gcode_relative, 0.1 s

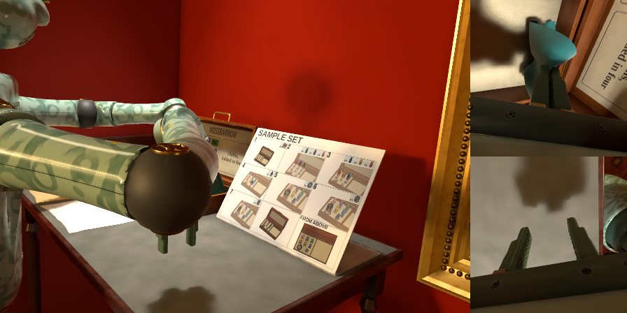R 394 -263 898, 0 0 -100, -100 -9 0, 50. L 704 178 918, 50 4 -86, 86 8 51, 3. Base. Camera 86 -869 1200, 57 80 -19, 82 -57 5

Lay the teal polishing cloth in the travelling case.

T2 G91 G1 X-8.5 Y-1.0 Z-4.0 A0.0 B0.4 C0.0 S5.1
